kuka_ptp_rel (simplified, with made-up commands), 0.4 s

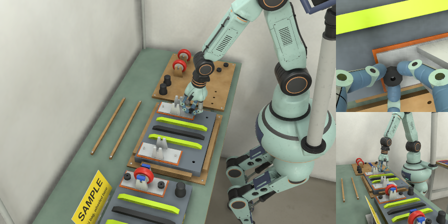R joints -4 9 133 -8 21 65, 351 18 52, 13 -3 -99, 59 -80 10, 20, tips 0 -17 146, 17 6 147, -15 12 147. Torso joints 234. Base. Camera 384 1141 1074, 5 -73 -68, -100 -7 1

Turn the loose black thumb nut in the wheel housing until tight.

PTP_REL {A1 -0.02, A2 0.01, A3 -0.01, A4 -0.05, A5 0.00, A6 0.07}
GRIP(33.9)
SET_thumb({thumb_x 0.0, thumb_y -7.8, thumb_z 0.6})
SET_index({index_x 8.1, index_y 4.1, index_z 1.3})
SET_middle({middle_x -7.8, middle_y 4.8, middle_z 1.2})
